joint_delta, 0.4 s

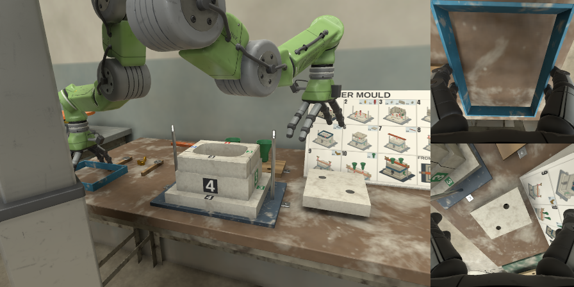R joints -6 -1 50 60 125 141 130, 527 -148 172, 0 0 -100, 100 4 0, 126, tips 18 -101 127, 18 102 129, -18 102 129, -18 -101 129. L joints 103 -54 55 84 32 -103 -40, 37 397 28, 0 -1 -100, -86 -51 0, 126, tips 18 84 140, 18 -87 138, -18 -87 138, -18 84 139. Torso joints 822. Base. Camera -123 -538 371, 58 76 -29, 79 -61 -4

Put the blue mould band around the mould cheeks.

R500501499500501499501500t500499499i500500500m500501499r500500500 L338543580442543412705500t500473509i500544512m500549512r500458511 B500500500
